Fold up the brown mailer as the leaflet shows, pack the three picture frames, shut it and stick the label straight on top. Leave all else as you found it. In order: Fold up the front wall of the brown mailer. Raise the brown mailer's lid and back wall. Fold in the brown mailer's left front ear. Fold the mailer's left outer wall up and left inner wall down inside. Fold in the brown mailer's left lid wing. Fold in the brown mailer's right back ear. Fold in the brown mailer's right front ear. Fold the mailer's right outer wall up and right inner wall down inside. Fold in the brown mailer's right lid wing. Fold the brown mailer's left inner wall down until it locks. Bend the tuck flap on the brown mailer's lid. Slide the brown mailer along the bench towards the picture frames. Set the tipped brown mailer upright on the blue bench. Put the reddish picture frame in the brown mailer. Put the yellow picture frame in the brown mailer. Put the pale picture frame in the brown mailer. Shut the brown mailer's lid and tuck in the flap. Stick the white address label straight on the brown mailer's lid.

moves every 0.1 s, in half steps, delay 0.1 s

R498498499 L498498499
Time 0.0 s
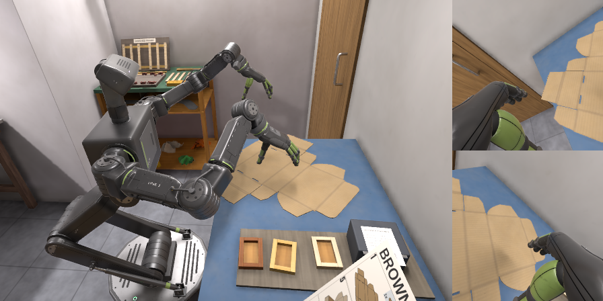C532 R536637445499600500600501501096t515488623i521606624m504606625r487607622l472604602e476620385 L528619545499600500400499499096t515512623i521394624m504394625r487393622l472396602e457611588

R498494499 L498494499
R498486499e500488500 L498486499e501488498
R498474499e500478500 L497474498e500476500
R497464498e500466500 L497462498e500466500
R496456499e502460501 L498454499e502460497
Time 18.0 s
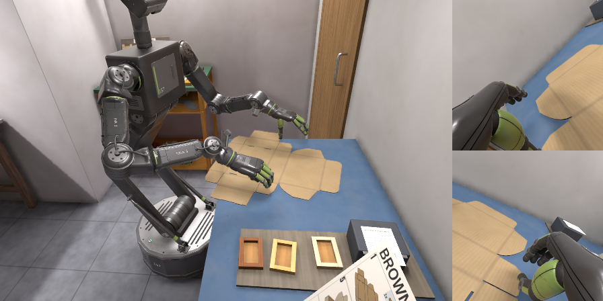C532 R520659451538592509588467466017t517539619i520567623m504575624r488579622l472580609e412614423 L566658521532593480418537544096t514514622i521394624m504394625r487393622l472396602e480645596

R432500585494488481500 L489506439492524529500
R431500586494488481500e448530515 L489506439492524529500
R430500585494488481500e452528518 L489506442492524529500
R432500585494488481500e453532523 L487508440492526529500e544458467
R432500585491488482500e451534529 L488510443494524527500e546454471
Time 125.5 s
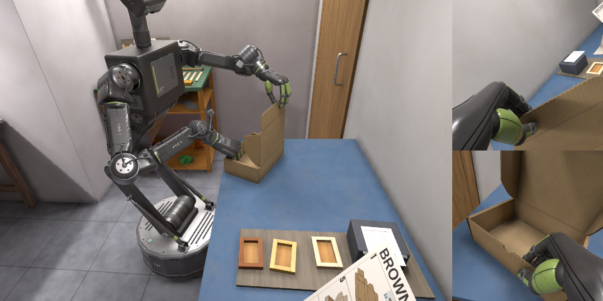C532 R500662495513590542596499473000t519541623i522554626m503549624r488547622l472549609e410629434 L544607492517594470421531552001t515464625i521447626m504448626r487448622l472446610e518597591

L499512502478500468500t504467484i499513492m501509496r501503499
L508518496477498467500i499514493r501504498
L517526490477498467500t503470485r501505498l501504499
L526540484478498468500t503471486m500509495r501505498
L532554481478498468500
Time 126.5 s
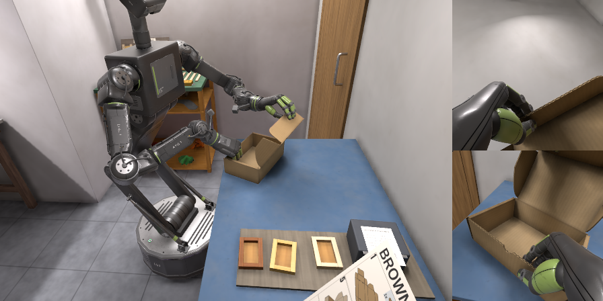C532 R500662495513590542596499473000t519541623i523554626m503549624r488547622l473549609e410629434 L553619486563548439460587527000t516460623i522448625m504447625r487447622l473447609e503626597

L528574483479498474500t503471485i498513494m500511495l499500500e486514457
L511538495491500489500e494508484
L487486513507500515500t503473487i498512494m501510495e491512520
L471454524517500528500t501487495i498505498m501504498r500502499
L466448525519500532500t501500500i499499500m501500500r500499500l501500500
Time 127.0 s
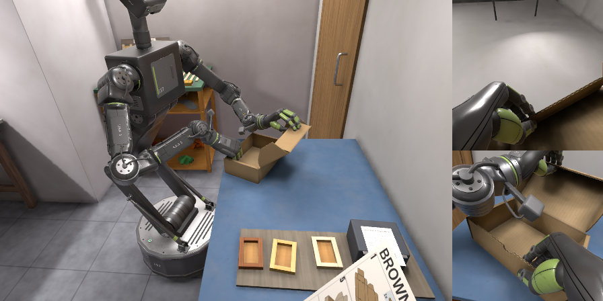C532 R499662495513590542596499473000t519541623i523554626m503549624r488547622l473549609e410629434 L555626484568536436470593520000t516461624i523448624m504447625r487447622l472448609e498632595

L467452523519500532500t500502500i500497500m500497500r500497500l501497500
L467456523522500532500t500504499i501495500m500495500r500495500l500495500
L459454528522500532500t500500499i500499500m500499500r500499500l500498500
L450452534522500532500t500504500i500496500m500495500r500495500l500495500e539438517
L440450539520502531500t500516501i500484501m500486500r501488500l500485500e536438515
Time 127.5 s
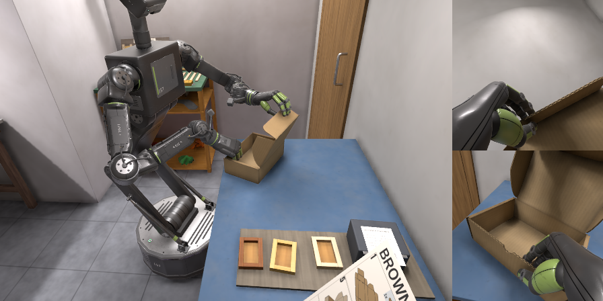C532 R500662495513590542596499473000t519541623i523554626m503549624r488547622l473549609e410629434 L544614492554564446445576535005t516464623i523444625m505443626r487443622l473444609e508619601

L435448542520502531500t499516501i499482501l499485501e532442507
L446460536516500526500m500488500r500490500l499486500e523458499
L474480516508500513500r500492500l500491500
L496496502t500502500
hold
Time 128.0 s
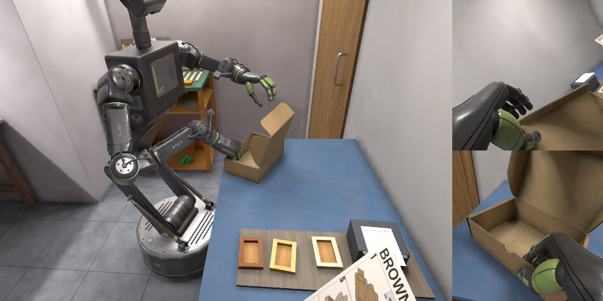C532 R499662495513590542596499473000t519541623i523554626m503549624r488547622l473549609e410629434 L531605500540580455433559545038t515480624i522426626m505427625r488428622l472425610e512610602

hold
hold
hold
L500498500
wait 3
B501497502
B502488507
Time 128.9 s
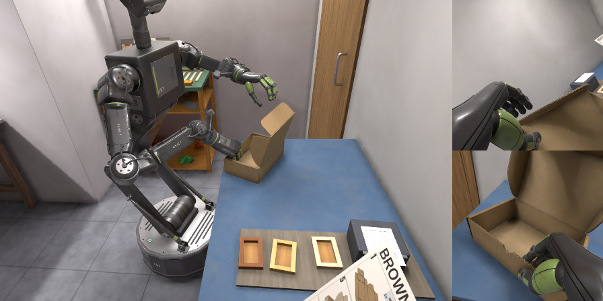C532 R500662495513590542596499473000t519541623i523554626m503549624r488547622l473549609e410629434 L531605500540580455432559545039t515480624i522426626m505426625r488425622l473423610e512610602

B505476513
B508464520
B511454525
B512446528
B513442530
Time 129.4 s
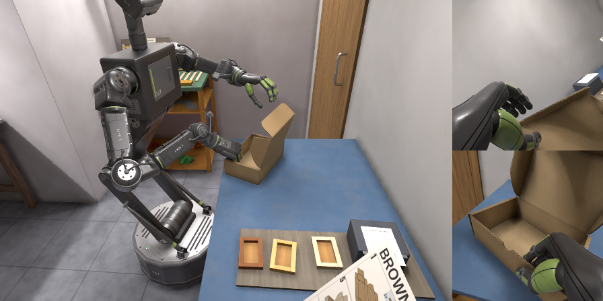C532 R499662490510590542598499480000t523542623i523555626m503548624r488547622l476548608e414630420 L531605494542580457430559540039t515480624i522426626m505426625r488425622l473423610e507610593

B514441532
B514444531
B512449529
L506502499 B510457524
B508466519
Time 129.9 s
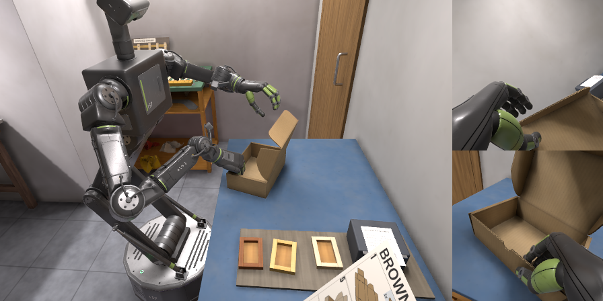C532 R500662469505590543600499491000t524542622i523554626m503548624r488547622l477548608e425630392 L532605476547580462426559532039t515480624i522426626m505426625r488425622l473423610e496610573

B505478512
B502490506
hold
hold
R502526482499504504500
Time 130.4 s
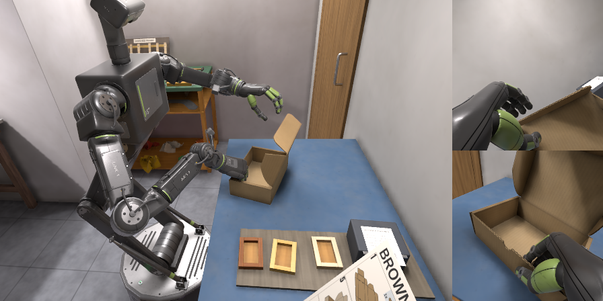C532 R502663461503591542600499495000t525543622i522554626m503548624r488547622l476548609e429630381 L533605471548580464425559529039t515480624i522426626m505426625r488425622l473423610e493610566

hold
hold
R502500497500500500500 B500498501
B502490507
Rt497533480 B504478515
